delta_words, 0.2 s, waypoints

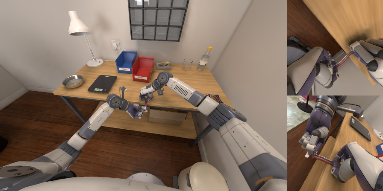R 13 511 447, -2 100 -4, -98 -2 18, 0, tips 17 41 105, 19 50 107, 6 45 63, -10 43 56, -22 42 51. L 23 512 366, 99 13 -6, 12 -97 -21, 0, tips 18 -39 105, 19 -53 107, 6 -44 72, -9 -40 63, -21 -39 57. Head 8 46. Camera 1247, 0 71 70, 100 0 0

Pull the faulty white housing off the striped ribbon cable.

R down 13 near 2 tipnear 1 open 1t504521484i505480485m500499501r500500500l500500500 L down 1 away 1 tipaway 0t501494497i501504497m500500497r500500497l501499497
